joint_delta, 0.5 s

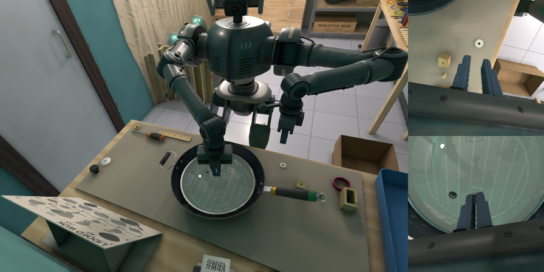R joints 102 -12 -122 50 -58 73 35, 529 77 112, 0 0 -100, -33 94 0, 5. L joints 111 68 -105 126 -81 90 -33, 358 271 181, -1 1 -100, -100 -1 1, 19. Torso joints 352. Base. Camera 951 280 748, -63 -35 -69, -39 91 -10

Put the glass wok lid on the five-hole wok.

R494499498499497495501495 L500500500499500500499500
